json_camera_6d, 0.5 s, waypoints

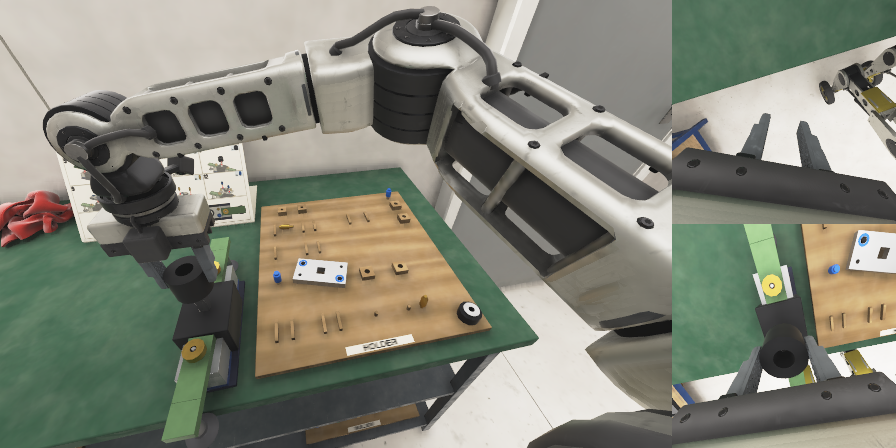R -215 74 375, 0 76 65, 98 -12 15, 53. L -495 212 182, 0 77 64, 95 20 -24, 36. Base. Head -20 40. Camera 1258, 0 -76 -65
{"right": {"position": [-0.215, 0.074, 0.375], "rotation": [-0.190, -0.635, 0.749, 0.982, -0.120, 0.146], "gripper": 0.053}, "left": {"position": [-0.495, 0.212, 0.182], "rotation": [0.310, -0.609, 0.730, 0.951, 0.196, -0.240], "gripper": 0.036}, "base": [0.000, 0.000, 0.000], "head": [-0.350, 0.701]}

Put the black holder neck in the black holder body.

{"right": {"position": [-0.215, 0.084, 0.383], "rotation": [-0.190, -0.635, 0.749, 0.982, -0.121, 0.146], "gripper": 0.043}, "left": {"position": [-0.495, 0.212, 0.182], "rotation": [0.310, -0.609, 0.730, 0.951, 0.196, -0.240], "gripper": 0.036}, "base": [0.000, 0.000, 0.000], "head": [-0.349, 0.701]}
